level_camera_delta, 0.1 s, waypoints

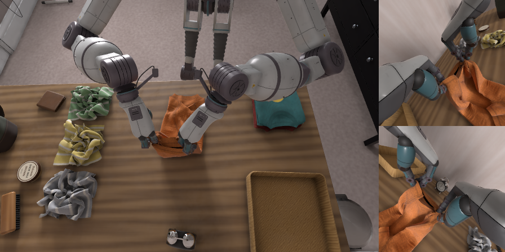R -170 678 259, 3 99 -13, 27 -13 -95, 0, tips 21 45 153, 30 64 155, 4 57 153. L -30 675 243, -8 99 -10, 63 13 77, 0, tips 24 -53 151, 31 -72 154, 6 -65 151. Base. Camera 1641, -5 91 41, 100 6 0

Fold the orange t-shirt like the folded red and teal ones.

R485499492500499500500t505537483i498474487m502492495 L485499491500498500500t502472486i498523490m500506497 B490504504
